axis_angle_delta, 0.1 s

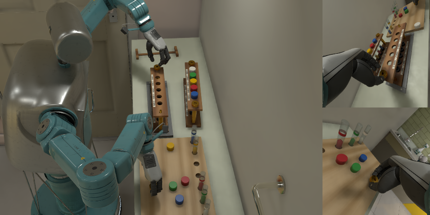R 399 -339 55, 0 0 -100, 20 -98 0, 21, tips 15 30 124, 21 65 125, 4 65 125. L 448 191 154, -1 1 -100, -76 65 1, 28, tips 15 -26 124, 21 -68 125, 4 -69 125. Base. Camera 367 -965 1066, 6 70 -72, 100 -8 0

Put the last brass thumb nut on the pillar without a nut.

right position: 0.3 2.0 2.0; rotation: 0.00 0.00 1.00 8.5; gripper: 0.6; thumb: 0.2 1.4 -0.4; index: -0.1 -1.1 -0.3; middle: 0.0 -0.5 -0.1
left position: -0.1 -0.2 -0.5; rotation: -1.00 -0.03 -0.05 0.2; gripper: 3.3; thumb: 0.0 0.2 0.0; index: 0.0 -0.3 0.1; middle: 0.0 -0.2 0.0
base: 0.0 0.0 0.0
